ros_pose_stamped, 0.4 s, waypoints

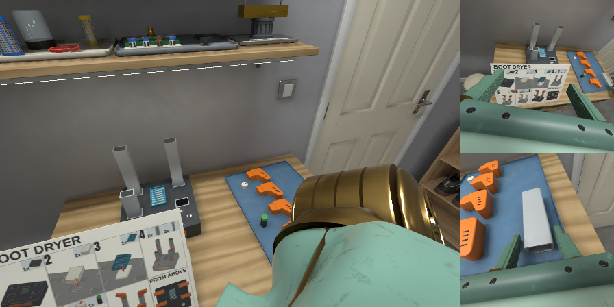R -20 -692 28, 69 -52 -50, -60 -80 1, 56. L 397 38 505, 45 -69 -57, -83 -56 3, 110. Base. Head -58 36. Camera 75 -75 703, 42 -69 -59, -85 -52 0
right_pose: {position: {x: -0.0197, y: -0.6921, z: 0.0279}, orientation: {x: 0.822, y: -0.272, z: 0.473, w: 0.162}}
right_gripper: {position: 0.0562}
left_pose: {position: {x: 0.3970, y: 0.0375, z: 0.5053}, orientation: {x: 0.786, y: -0.409, z: 0.403, w: 0.228}}
left_gripper: {position: 0.1100}
base: {forward: 0.0000, left: 0.0000, turn_left: 0.000}
head: {pan: -1.018, tilt: 0.630}

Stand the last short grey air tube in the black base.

right_pose: {position: {x: -0.0201, y: -0.6921, z: 0.0276}, orientation: {x: 0.822, y: -0.272, z: 0.473, w: 0.162}}
right_gripper: {position: 0.0336}
left_pose: {position: {x: 0.3971, y: 0.0375, z: 0.5053}, orientation: {x: 0.787, y: -0.409, z: 0.403, w: 0.228}}
